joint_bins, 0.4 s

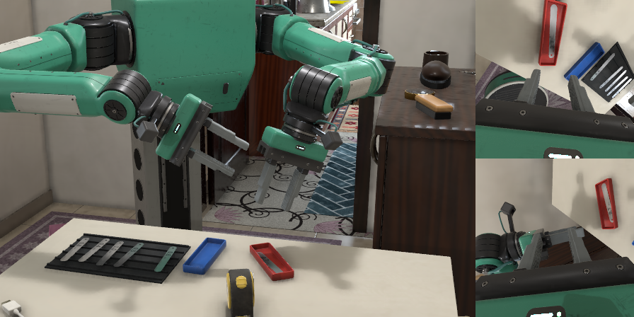R joints 81 57 -83 102 -73 32 -123, 683 -176 194, 47 74 -49, -14 -48 -87, 40. L joints 82 6 -79 62 -88 79 -135, 684 -99 103, -6 -36 -93, -16 -92 36, 44. Torso joints 561. Camera 1596 -636 514, -85 43 -30, 46 89 -1

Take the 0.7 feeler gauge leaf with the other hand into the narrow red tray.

128 128 128 128 128 128 128 93 131 129 129 129 129 131 129 116 128
